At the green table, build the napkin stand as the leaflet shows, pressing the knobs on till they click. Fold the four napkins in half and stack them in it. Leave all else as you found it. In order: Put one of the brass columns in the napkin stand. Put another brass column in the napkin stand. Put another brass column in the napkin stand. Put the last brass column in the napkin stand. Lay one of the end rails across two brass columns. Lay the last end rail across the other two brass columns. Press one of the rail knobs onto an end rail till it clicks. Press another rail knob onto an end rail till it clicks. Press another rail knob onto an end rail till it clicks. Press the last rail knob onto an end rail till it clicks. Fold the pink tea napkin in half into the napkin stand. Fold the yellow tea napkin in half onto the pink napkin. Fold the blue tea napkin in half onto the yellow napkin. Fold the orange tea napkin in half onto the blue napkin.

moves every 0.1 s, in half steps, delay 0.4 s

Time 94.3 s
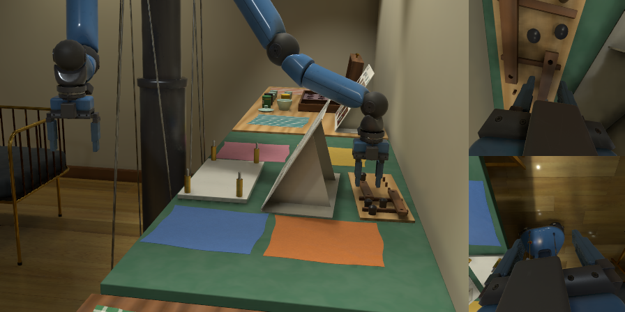C515 R406584595500600500400500500094e393537673 L601619639500600502401500512046e540526677

L500510500
L500512500
L500512500
L500510500
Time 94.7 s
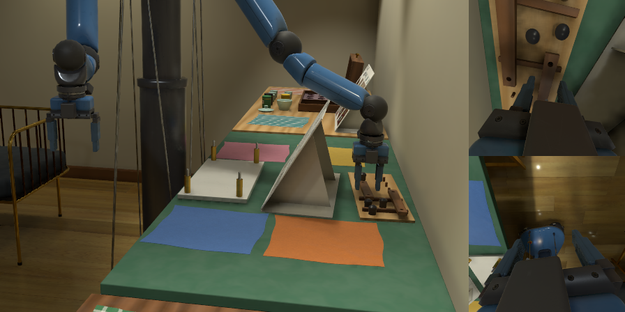C515 R406584595500600500400500500094e393537673 L601621639500600502401500512046e543524676

L498508501500498500500
L500504500
hold
hold
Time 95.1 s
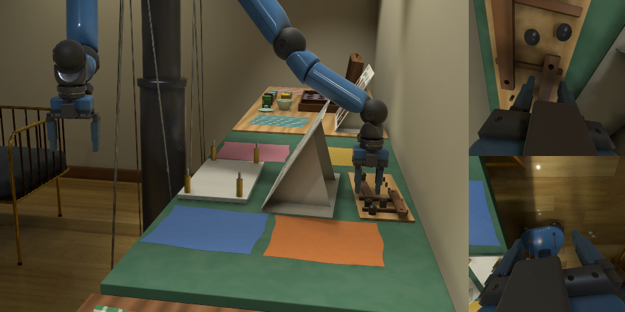C515 R406584595500600500400500500094e393537673 L601624639500600502401500512046e545521674

L498498501500500500460
L498498501500500500460
L500500500500500500460
hold
